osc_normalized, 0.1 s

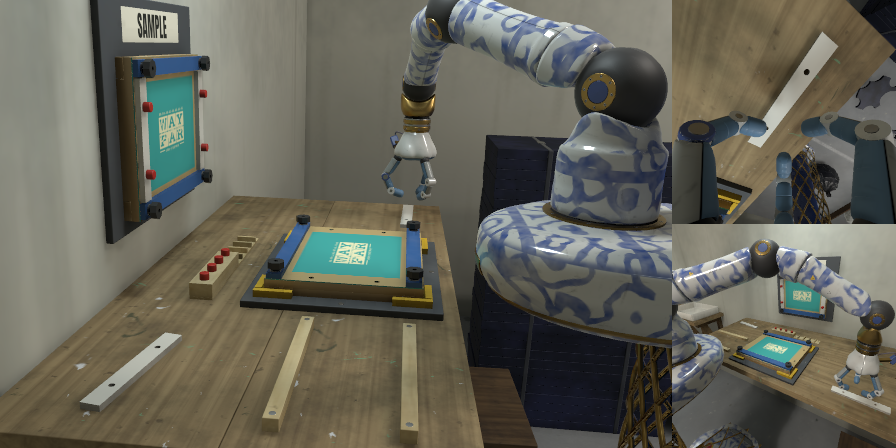R 319 -533 52, -1 2 -100, -100 -5 1, 42, tips 0 -29 132, 25 14 132, -25 14 132. Base. Camera 327 920 384, 11 -96 -27, -99 -12 3

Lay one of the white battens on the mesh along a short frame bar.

[-0.001, -0.024, -0.049, 0.000, -0.003, -0.033, 0.40, 0.000, 0.000, 0.000, 0.000, 0.000, 0.000, 0.000, 0.000, 0.000, 0.000, 0.000, 0.000]
